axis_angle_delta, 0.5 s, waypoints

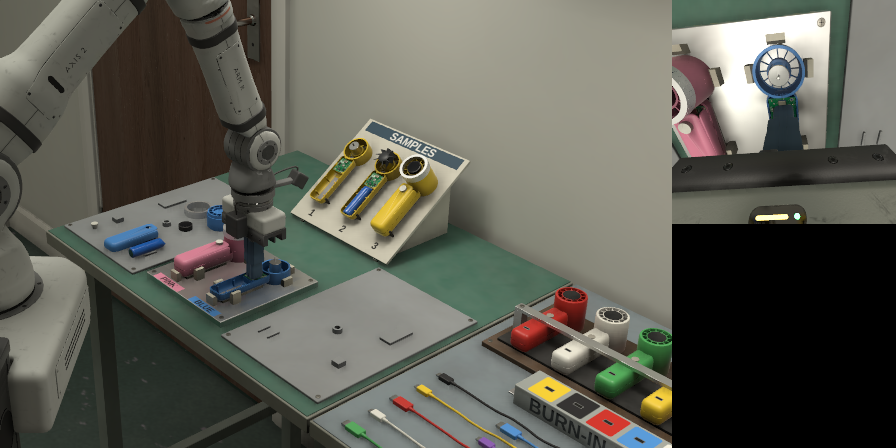R 378 -343 37, 0 0 -100, -76 -66 0, 0. Base. Camera -1230 -451 942, 89 -1 -45, 0 -100 2

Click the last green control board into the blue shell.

position: 0.0 0.0 -1.1; rotation: 0.52 0.86 -0.02 0.3; gripper: 0.0
base: 0.0 0.0 0.0
